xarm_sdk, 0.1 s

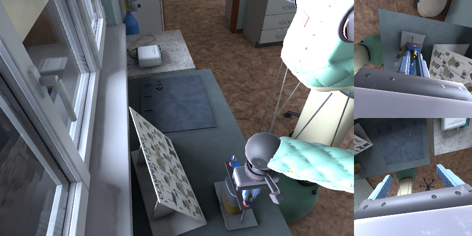R 633 -333 609, 0 0 -100, 0 -100 0, 110. L 547 500 205, 0 0 -100, 100 -6 0, 16. Camera 792 831 882, -9 -72 -69, -99 17 -4
right.set_servo_cartesian([633.4, -332.5, 609.4, -180.0, 0.1, 0.0])
right.set_gripper_position(850)
left.set_servo_cartesian([547.3, 500.2, 204.8, 179.7, 0.1, 86.6])
left.set_gripper_position(123)

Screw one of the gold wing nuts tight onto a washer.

right.set_servo_cartesian([633.2, -332.3, 609.5, -180.0, 0.1, 0.0])
left.set_servo_cartesian([547.2, 500.8, 204.3, 179.8, 0.1, 58.6])
left.set_gripper_position(0)
